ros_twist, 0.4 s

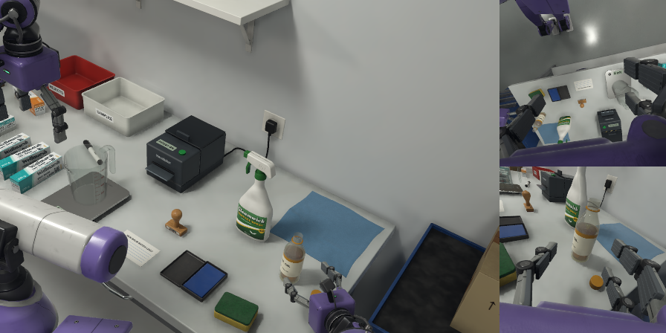R 682 -271 96, 58 75 -31, 79 -61 0, 88. L 344 229 476, 0 0 -100, 0 100 0, 128. Camera -159 -561 1071, 69 41 -60, 57 -81 11

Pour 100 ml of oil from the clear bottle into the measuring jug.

right_twist: {linear: {x: 0.100, y: 0.115, z: -0.047}, angular: {x: 0.00, y: 0.00, z: 0.00}}
right_gripper: {position: 0.088}
left_twist: {linear: {x: 0.000, y: 0.000, z: 0.000}, angular: {x: 0.00, y: 0.00, z: 0.00}}
left_gripper: {position: 0.128}
